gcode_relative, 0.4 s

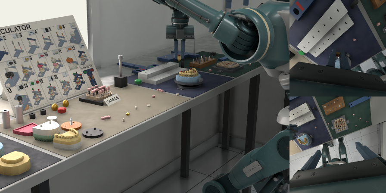R 325 -135 291, 0 0 -100, 0 -100 0, 110. L 429 99 97, 0 0 -100, -73 -68 0, 13. Base. Camera -822 1534 553, 67 -67 -31, -70 -71 0

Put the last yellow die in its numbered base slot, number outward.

T2 G91 G1 X-20.6 Y7.2 Z2.1 A0.4 B0.3 C15.9 S8.1
